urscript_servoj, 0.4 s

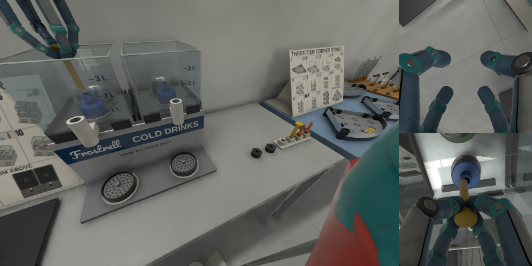R joints 94 21 -73 62 94 -92 -142, 528 -27 1062, 1 0 -100, -93 -37 -1, 7, tips 0 -10 123, 10 0 123, 0 10 124, -10 0 123. L joints 93 105 -122 135 -99 57 -45, 272 429 943, 1 0 -100, 0 -100 0, 45, tips 0 30 123, 29 0 123, 0 -29 123, -29 0 123. Torso joints 500. Base. Head -38 40. Camera 143 -52 1104, 60 -47 -64, -62 -79 0
servoj([1.6452, 0.3715, -1.2796, 1.0901, 1.6325, -1.5975, -2.4751]) # right
rq_move(241) # right
set_thumb([0.000, -0.010, 0.123]) # right
set_index([0.010, 0.000, 0.123]) # right
set_middle([0.000, 0.010, 0.124]) # right
set_ring([-0.010, 0.000, 0.123]) # right
servoj([1.6308, 1.8364, -2.1255, 2.3557, -1.7281, 0.9907, -0.7782]) # left
rq_move(164) # left
set_thumb([0.000, 0.030, 0.123]) # left
set_index([0.029, 0.000, 0.123]) # left
set_middle([0.000, -0.029, 0.123]) # left
set_ring([-0.029, 0.000, 0.123]) # left
set_torso([0.500])
set_base([0.000, 0.000, 0.0000])
set_head([-0.6646, 0.6968])

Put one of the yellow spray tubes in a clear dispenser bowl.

servoj([1.6451, 0.3566, -1.2825, 1.0617, 1.6368, -1.6106, -2.4890]) # right
rq_move(255) # right
set_thumb([0.000, -0.001, 0.118]) # right
set_index([-0.004, 0.000, 0.115]) # right
set_middle([0.000, -0.006, 0.115]) # right
set_ring([0.004, 0.000, 0.115]) # right
rq_move(162) # left
set_index([0.030, 0.000, 0.123]) # left
set_middle([0.000, -0.030, 0.123]) # left
set_ring([-0.030, 0.000, 0.123]) # left
set_base([0.000, 0.000, -0.0001])
